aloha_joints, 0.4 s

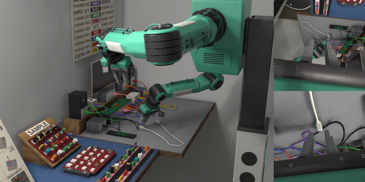R joints 9 25 -54 106 -7 -86 82, 450 -146 45, 44 -21 -87, 42 91 -1, 24. L joints 105 89 -112 132 111 -66 -59, 372 306 387, -5 -51 -86, 99 -10 0, 24. Torso joints 849. Base. Camera -227 1705 803, 34 -89 -29, -93 -36 1
[1.827, 1.546, -1.957, 2.305, 1.936, -1.159, -1.029, 0.22, 0.158, 0.434, -0.949, 1.846, -0.131, -1.498, 1.423, 0.22, 0.849, 0.000, 0.000, 0.000]

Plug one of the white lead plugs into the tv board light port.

[1.827, 1.546, -1.958, 2.305, 1.936, -1.159, -1.030, 0.22, 0.151, 0.432, -0.956, 1.771, -0.143, -1.404, 1.422, 0.22, 0.849, 0.000, 0.000, 0.000]
